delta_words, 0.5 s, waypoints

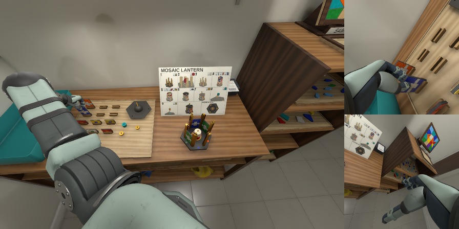R 404 262 82, 1 100 0, 55 -1 84, 81, tips 13 -10 103, 18 89 104, 3 90 105, -11 90 102. L -544 593 503, -10 100 0, 2 0 -100, 3, tips 13 -29 105, 20 -45 105, 5 -45 106, -8 -34 55. Base. Head 33 53. Camera 684, 0 80 60, 100 0 0

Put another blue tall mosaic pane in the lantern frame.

R right 0 L right 16 up 24 near 1 cw 4 close 3t502479492i498509496m499510495r500500495 B500500500
